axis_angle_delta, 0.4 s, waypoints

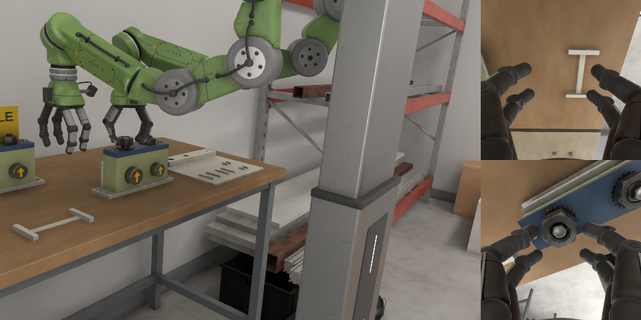R 493 154 150, 0 0 -100, -41 -91 0, 51, tips 18 -33 147, 18 33 147, -18 32 147, -18 -33 146. L 487 352 164, -1 0 -100, -100 -1 1, 70, tips 18 43 146, 18 -43 146, -18 -43 146, -18 43 147. Base. Camera -428 957 426, 54 -80 -25, -81 -58 9

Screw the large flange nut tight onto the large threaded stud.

right position: 0.1 -1.5 0.0; rotation: 0.00 0.00 1.00 52.4; gripper: 5.0; thumb: 0.0 0.0 0.0; index: 0.0 0.0 0.0; middle: 0.0 0.0 0.0; ring: 0.0 0.0 0.0
left position: 0.0 0.0 0.0; rotation: 0.99 -0.14 -0.01 0.1; gripper: 7.0; thumb: 0.0 0.0 0.0; middle: 0.0 0.0 0.0; ring: 0.0 0.1 0.0
base: 0.0 0.0 0.0
